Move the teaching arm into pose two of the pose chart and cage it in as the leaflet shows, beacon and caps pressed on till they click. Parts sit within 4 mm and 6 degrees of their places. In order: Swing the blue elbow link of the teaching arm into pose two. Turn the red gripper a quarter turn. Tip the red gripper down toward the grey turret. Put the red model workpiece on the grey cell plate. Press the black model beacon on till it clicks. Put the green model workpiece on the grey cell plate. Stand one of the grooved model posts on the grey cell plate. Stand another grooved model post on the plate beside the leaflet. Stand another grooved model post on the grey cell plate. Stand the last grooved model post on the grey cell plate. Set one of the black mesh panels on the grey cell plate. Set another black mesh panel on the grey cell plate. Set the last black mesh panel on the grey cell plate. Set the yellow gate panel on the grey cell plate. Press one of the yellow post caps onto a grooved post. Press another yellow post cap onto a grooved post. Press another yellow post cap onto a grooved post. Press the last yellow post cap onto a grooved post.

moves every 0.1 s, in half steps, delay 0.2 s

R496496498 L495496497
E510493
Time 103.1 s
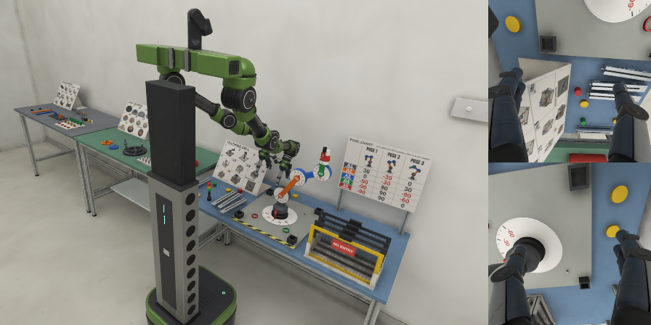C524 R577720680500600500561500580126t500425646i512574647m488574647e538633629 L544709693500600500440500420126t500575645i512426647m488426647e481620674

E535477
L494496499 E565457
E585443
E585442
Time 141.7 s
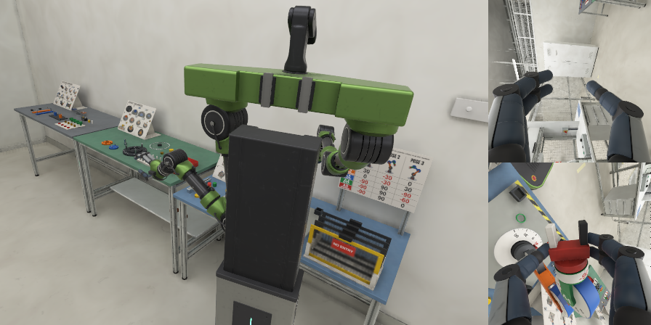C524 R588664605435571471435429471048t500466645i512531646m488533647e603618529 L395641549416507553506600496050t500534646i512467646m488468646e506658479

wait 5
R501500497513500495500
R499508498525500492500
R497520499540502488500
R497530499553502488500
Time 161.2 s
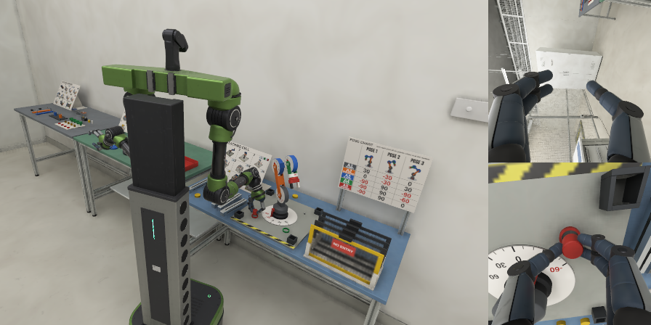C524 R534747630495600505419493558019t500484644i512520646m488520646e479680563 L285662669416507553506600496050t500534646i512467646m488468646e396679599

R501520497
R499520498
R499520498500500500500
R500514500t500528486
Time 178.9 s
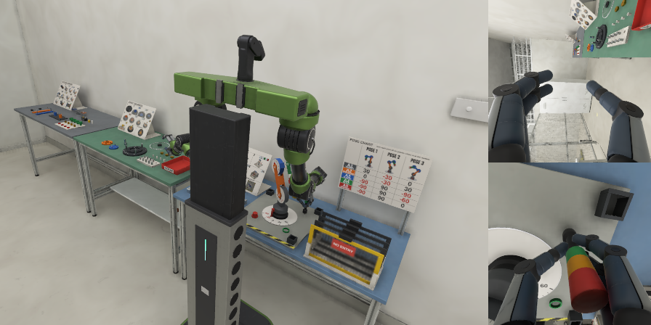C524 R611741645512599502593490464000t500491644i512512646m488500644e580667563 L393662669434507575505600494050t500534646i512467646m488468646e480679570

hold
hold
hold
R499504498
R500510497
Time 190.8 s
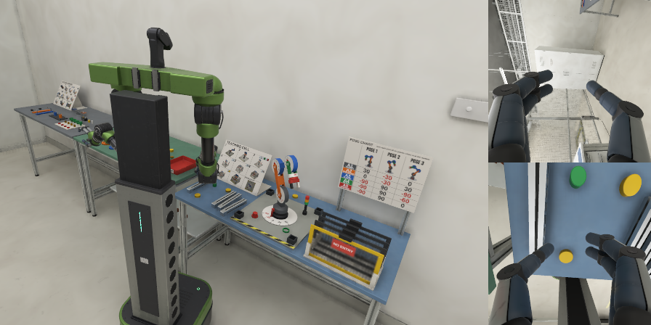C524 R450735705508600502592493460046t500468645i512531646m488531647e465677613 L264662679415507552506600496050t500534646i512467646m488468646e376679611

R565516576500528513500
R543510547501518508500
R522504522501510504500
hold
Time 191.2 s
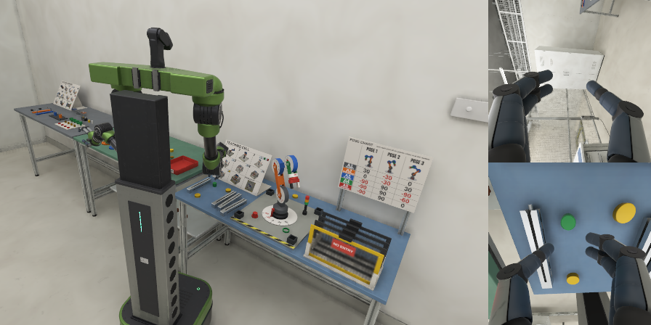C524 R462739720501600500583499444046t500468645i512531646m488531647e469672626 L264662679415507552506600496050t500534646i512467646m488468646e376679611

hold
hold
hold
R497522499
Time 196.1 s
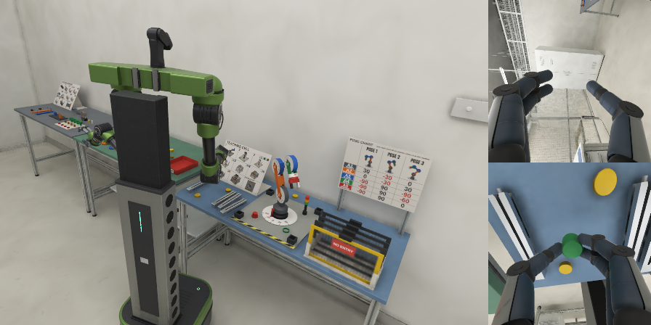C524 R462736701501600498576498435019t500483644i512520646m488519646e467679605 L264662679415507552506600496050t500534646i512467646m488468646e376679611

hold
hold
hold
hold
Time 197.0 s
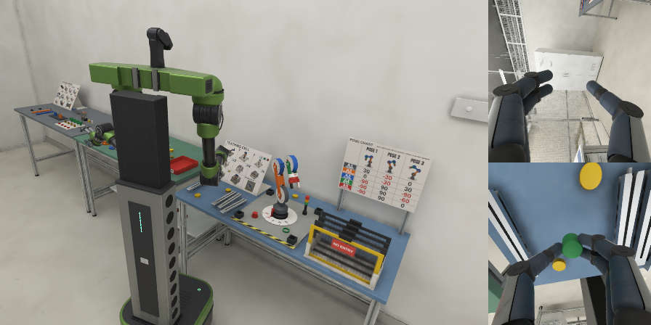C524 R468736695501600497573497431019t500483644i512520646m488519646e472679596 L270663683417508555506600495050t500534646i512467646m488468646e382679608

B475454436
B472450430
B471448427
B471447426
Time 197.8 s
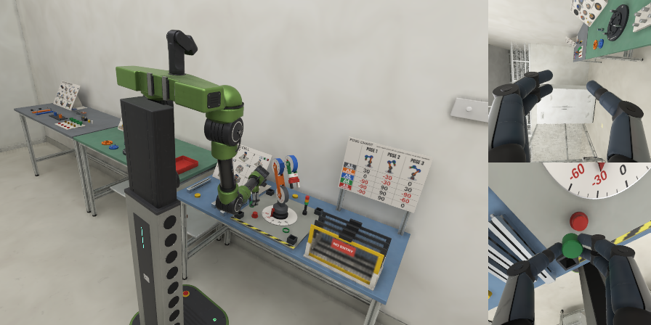C524 R534736623499600497540498408019t500483644i512520646m488519646e498679529 L347662688445507583504600494050t500534646i512467646m488468646e421679576

B484469458
B489478470
B494488483
hold
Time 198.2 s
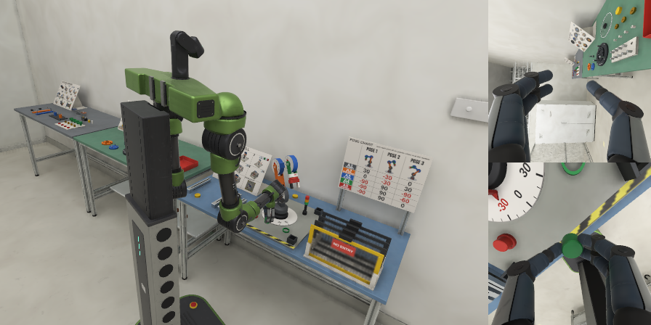C524 R550735589499600498526498403019t500483644i512519646m488519646e501679506 L375661682458507590503600494050t500534646i512467646m488468646e430679563

hold
hold
hold
hold
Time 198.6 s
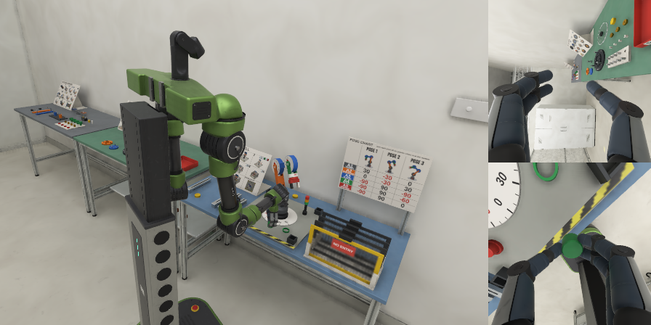C524 R551735586499600497524497403019t500483644i512519646m488519646e501679504 L378662682460507591503600493050t500534646i512467646m488468646e430679562

hold
hold
hold
hold
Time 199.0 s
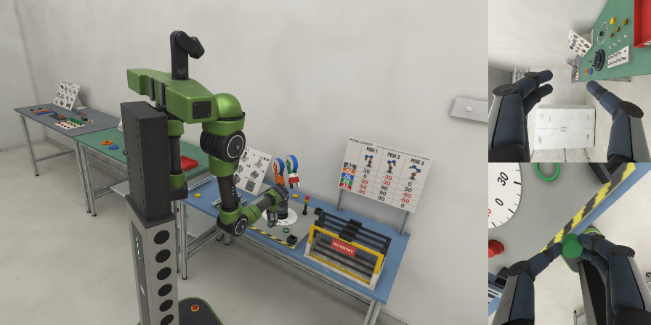C524 R552735586499600497524498403019t500483644i512519646m488519646e501679504 L378662682460507591503600493050t500534646i512467646m488468646e431679562

hold
hold
hold
R520504507503502500500
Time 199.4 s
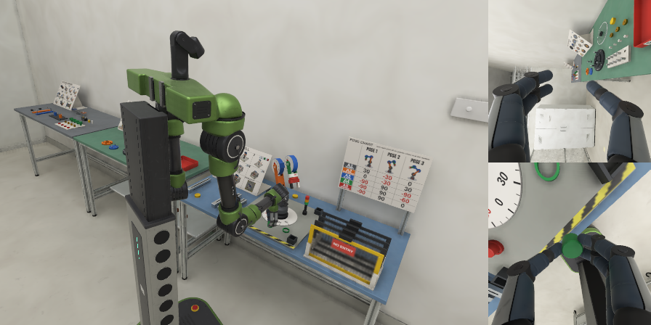C524 R551735586499600497524497403019t500483644i512519646m488519646e501679504 L378662682460507591503600493050t500534646i512467646m488468646e431679562

R541512518503504500500
R570522533503506500500
R590532543503508500500
R601536549503510500500
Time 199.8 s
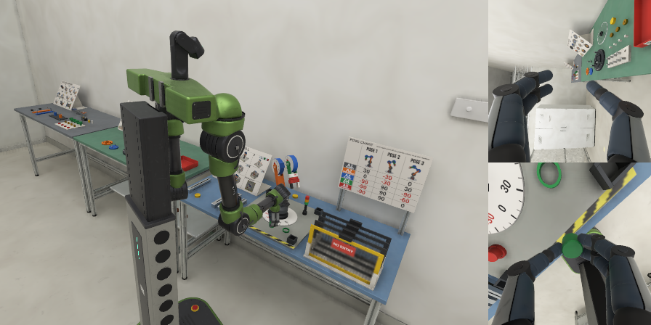C524 R557737589499600498523498403019t500483644i512519646m488519646e504678508 L378662682460507591503600493050t500534646i512467646m488468646e431679562

R603536550500510500500i500473487m500471487
R583536545497508500500
R560532537492506501500
R533522522
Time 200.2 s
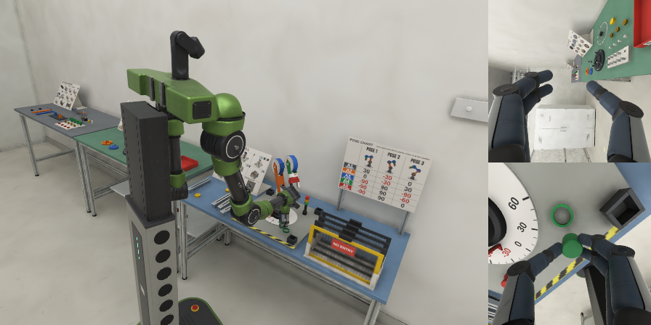C524 R572744597498600498518498402019t500483644i512519646m488519646e517671519 L378662682460507591503600493050t500534646i512467646m488468646e431679562

hold
hold
hold
hold
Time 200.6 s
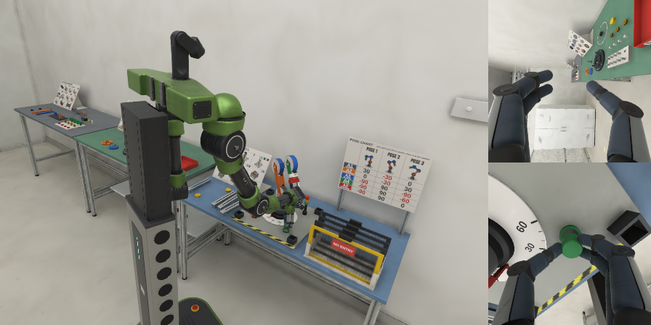C524 R577746600498600495516495401019t500483644i512519646m488519646e523667525 L378662682460507591503600493050t500534646i512467646m488468646e431679562

hold
R500508500
R501514498
R501520498
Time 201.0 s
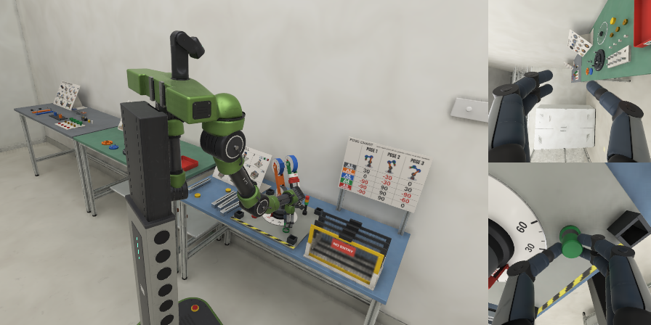C524 R577747600498600495516495401019t500483644i512519646m488519646e523667525 L378662682460507591503600493050t500534646i512467646m488468646e431679562

R500520497
R500520497
R498520499
R498514499
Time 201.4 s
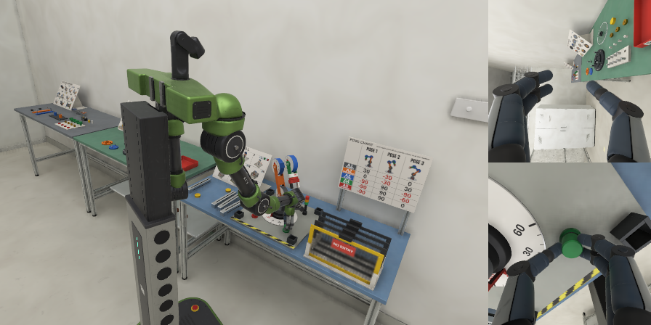C524 R577750600498600495516495401019t500483644i512519646m488519646e524666526 L378662682460507591503600493050t500534646i512467646m488468646e431679562

hold
hold
Rt500527487i500473487m500471486
hold
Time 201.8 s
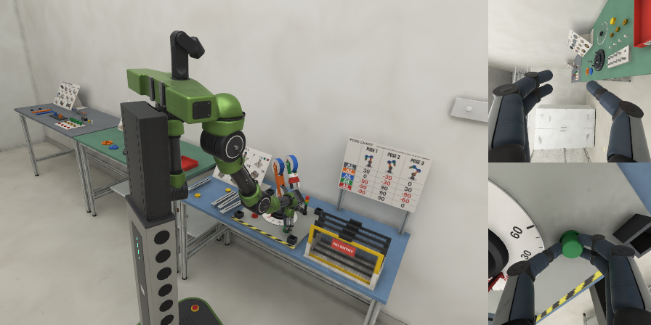C524 R577752600498600495516495401019t500483644i512519646m488519646e524666527 L378662682460507591503600493050t500534646i512467646m488468646e431679562

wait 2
R498500499t500521491i500479491m500478491
Rt500507498i500492498m500492498
Rt500499500i500501500m500501500
Rt500498500i500502500m500502500
Rt500497500i500503500m500503500
Rt500497500i500503500m500503500
Rt500497500
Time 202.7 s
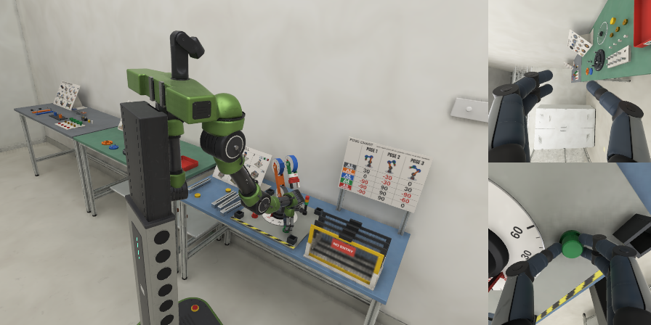C524 R577752600498600495516495401025t500480645i512522646m488522647e524666527 L378662682460507591503600493050t500534646i512467646m488468646e431679562

Rm500502500
Rt500498500i500499500
Rt500497500i500500501
R500496497t500494501i500504501m500504500
R500480497t500490501i500509500m500509500
R500460500t500491501m500508500
R500436500
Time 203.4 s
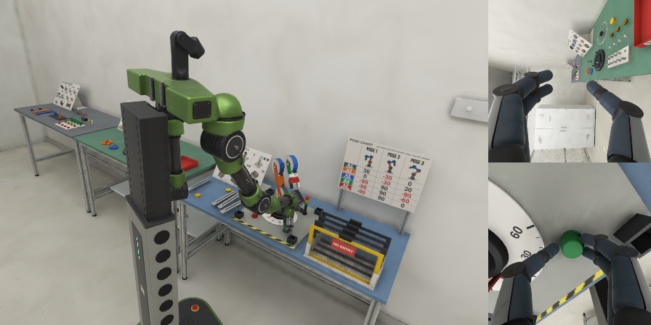C524 R577752600498600495516495401035t500474645i512525647m488526647e524666527 L378662682460507591503600493050t500534646i512467646m488468646e431679562

R498424499t500501500i500499500m500499500
R484436485510506497500t500511498i500491499m500491499
R464456468515512496500t500504500i500497500m500496500
R438458459511516498500t500509498i500493499m500492499
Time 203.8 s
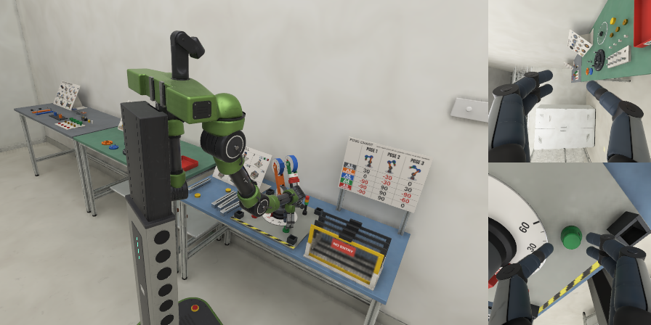C524 R577742600498600495516496401047t500468646i512531646m488532647e521668523 L378662682460507591503600493050t500534646i512467646m488468646e431679562

R418448459501516498500t500498500i500501500m500501500
R406438462497520498500t500498500m500501500
R404438465497522498500t500496501i500502501
R413446469498520499500
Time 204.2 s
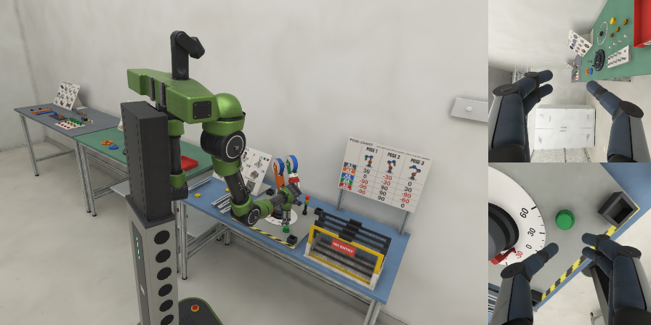C524 R568735595500600500508500400034t500475644i512526646m488526646e509676512 L378662682460507591503600493050t500534646i512467646m488468646e431679562

R431458475498514499500
R456474482499508502500
R477486490499504502500
R491494496
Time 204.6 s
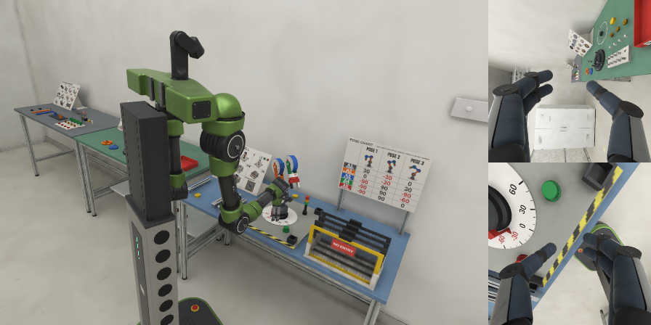C524 R555727590501600499498499400039t500472645i512528647m488527646e500679505 L378662682460507591503600493050t500534646i512467646m488468646e431679562

hold
hold
hold
hold
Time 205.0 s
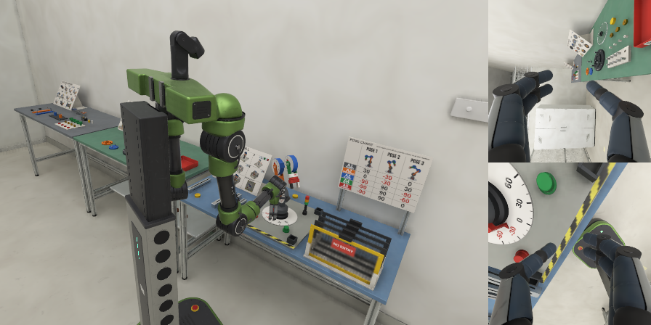C524 R553726590500600499497499400039t500472645i512528647m488527646e500679505 L378662682460507591503600493050t500534646i512467646m488468646e431679562

B502502505
B504506515
B507512525
B510516534
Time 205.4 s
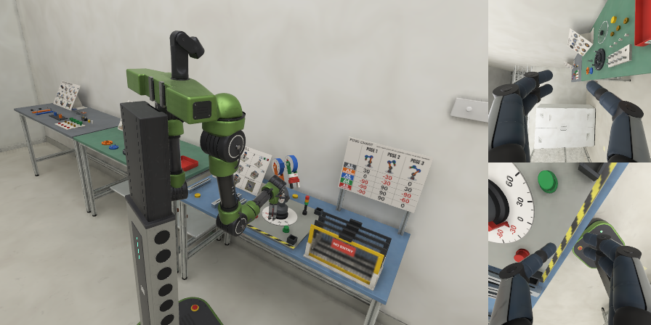C524 R552726593500600499499499400039t500472645i512528647m488527646e500679507 L375661681458507590503600494050t500534646i512467646m488468646e430679563

B513520543
B515524552
B517528560
B518531566
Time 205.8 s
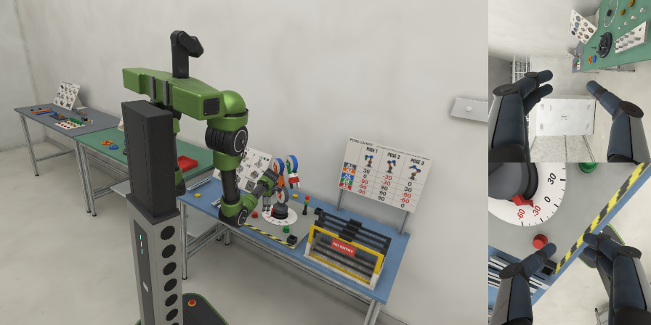C524 R541726617500600499512499401039t500472645i512528647m488527646e501679525 L354662682447507584504600494050t500534646i512467646m488468646e424679571

B519533571
B520535575
B521537578
B522537579
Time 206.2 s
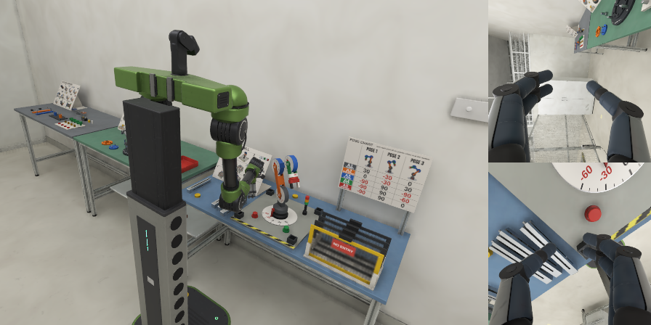C524 R516726653500600499533499406039t500472645i512528647m488527646e496679554 L319662677430507571505600495050t500534646i512467646m488468646e411679583

B522537579
B521536577
B520534574
B519532569
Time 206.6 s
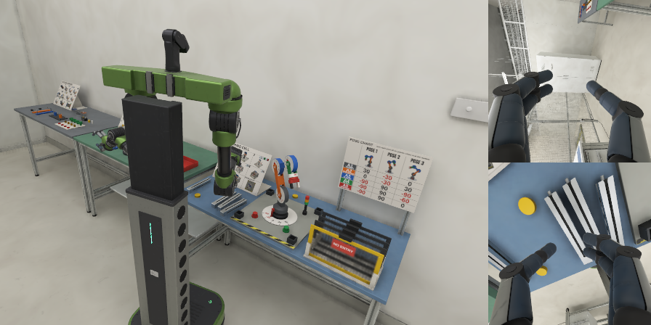C524 R479726686501600499554498416039t500472645i512527647m488527646e484679586 L282662662415507552506600496050t500534646i512467646m488468646e394679593

B517530564
B516527557
B514523550
B512519541
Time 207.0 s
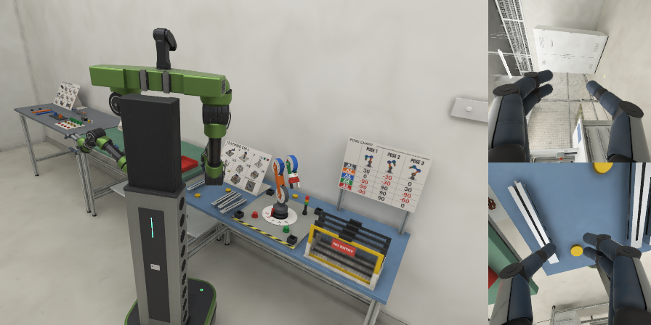C524 R444726705501600499570498429039t500472645i512527647m488527646e468679608 L255662643406507534507600497050t500534646i512467646m488468646e379679598

B509514532
B506510522
B503505511
hold
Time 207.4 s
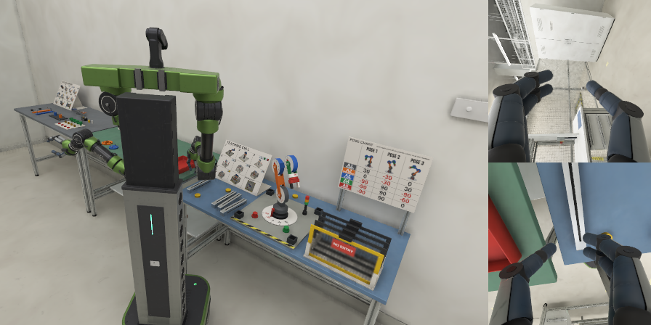C524 R424726713501600499577498436039t500472645i512527647m488527646e459679618 L243662632403508525507600498050t500534646i512467646m488468646e371679599

hold
hold
hold
hold
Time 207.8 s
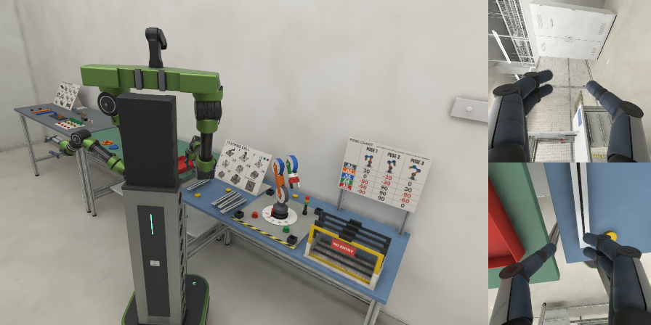C524 R424726713501600499577499436039t500472645i512527647m488527646e458679619 L243662631403507524507600498050t500534646i512467646m488468646e371679599

hold
hold
hold
hold
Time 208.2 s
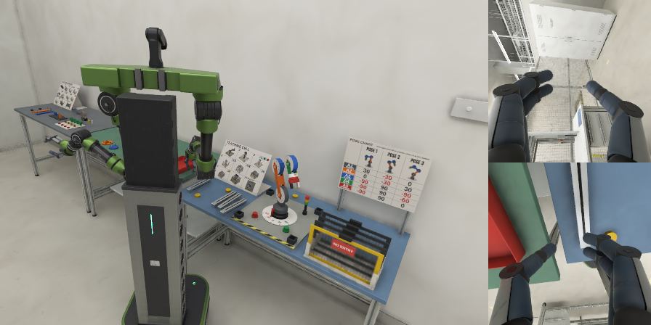C524 R423726713501600499577499436039t500472645i512527647m488527646e458679619 L243662631403507524507600498050t500534646i512467646m488468646e371679599

R520510512494498504500
R540524529486496508500
R565538551478494514500
R585550565472494518500
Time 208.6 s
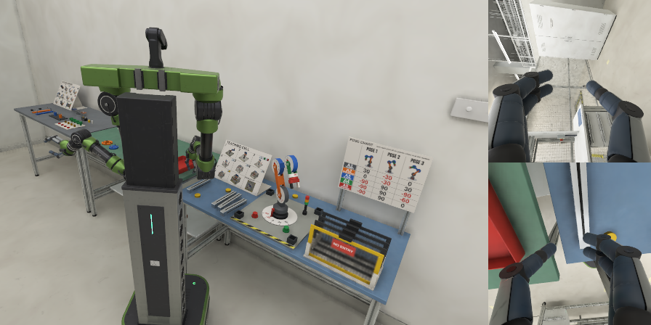C524 R426727715500600497578498437039t500472645i512527647m488527646e458678621 L243662631403507524507600498050t500534646i512467646m488468646e371679599

R597556573470492522500
R601556573470492526500
R591546563476494524500
R573536549482496520500
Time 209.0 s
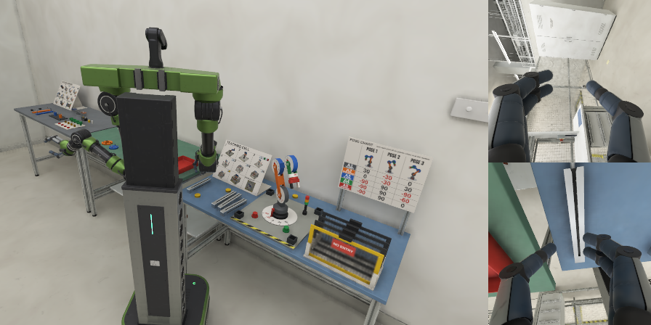C524 R439736725489597480581497441039t500472645i512527647m488527646e462673640 L243662631403507524507600498050t500534646i512467646m488468646e371679599

R546522527488498514500
hold
R510502502
hold
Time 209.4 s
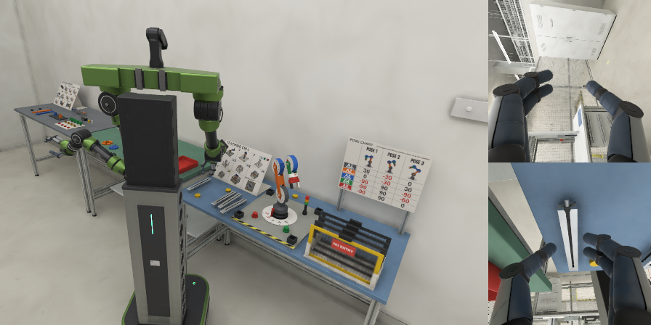C524 R448741731480594472582500442039t500472645i512527647m488527646e467665654 L243662631403507524507600498050t500534646i512467646m488468646e371679599

hold
hold
R496520492
R490540484502500498500
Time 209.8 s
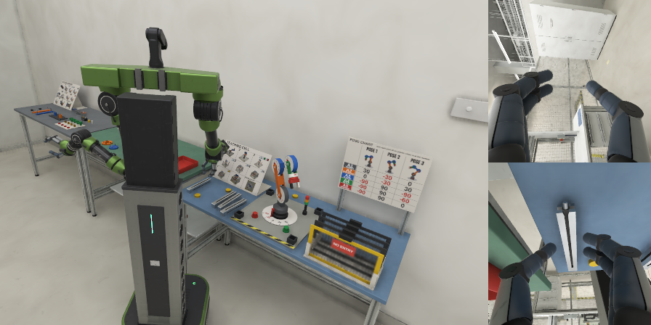C524 R449741731480594472582500442039t500472645i512527647m488527646e467664654 L243662631403507524507600498050t500534646i512467646m488468646e371679599

R486556478
R486560478
R488556480
R490548482
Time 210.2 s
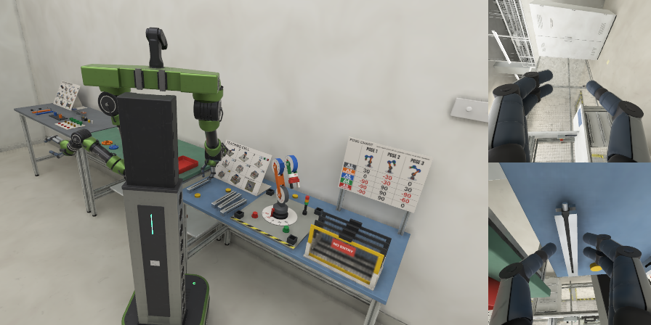C524 R447748729480594472582500442039t500472645i512527647m488527646e466665654 L243662631403507524507600498050t500534646i512467646m488468646e371679599

R494532488
hold
hold
Rt500504500i500495500m500496500
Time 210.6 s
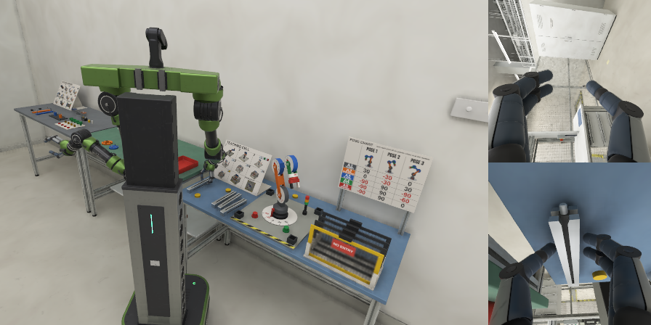C524 R446755727481594472582500442039t500472645i512527647m488527646e466664655 L243662631403507524507600498050t500534646i512467646m488468646e371679599

Rt500505500
Ri500495500m500495500
Rt500505500i500495500m500495500
Rt500499500i500495500m500496500
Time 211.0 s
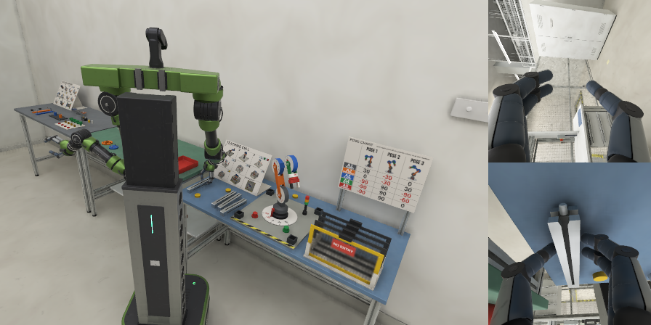C524 R445755727481594472582500442031t500475645i512523647m488524646e466664655 L243662631403507524507600498050t500534646i512467646m488468646e371679599

Rt500499500i500495500m500496500
Rt500501500i500499500m500499500
Rt500515495i500491497m500491497
Rt500528488i500482493m500482493
Rt500535482i500474488m500475489
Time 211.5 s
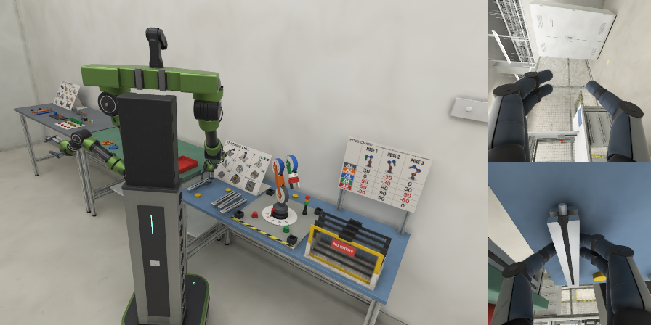C524 R446755727481594472582500442027t500476645i512520647m488520646e466664655 L243662631403507524507600498050t500534646i512467646m488468646e371679599

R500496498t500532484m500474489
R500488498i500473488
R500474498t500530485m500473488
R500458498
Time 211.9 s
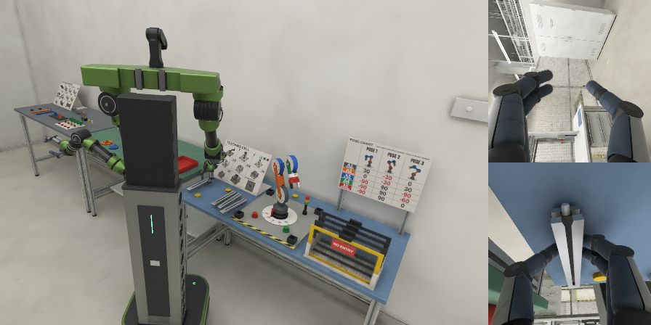C524 R445755727481594472582500442023t500480644i512520647m488520646e466664654 L243662631403507524507600498050t500534646i512467646m488468646e371679599

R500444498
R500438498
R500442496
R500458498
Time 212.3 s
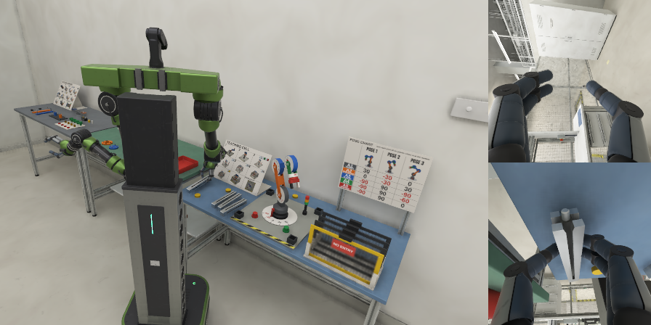C524 R445747727481594473582500442023t500480644i512519646m488521646e466667650 L243662631403507524507600498050t500534646i512467646m488468646e371679599

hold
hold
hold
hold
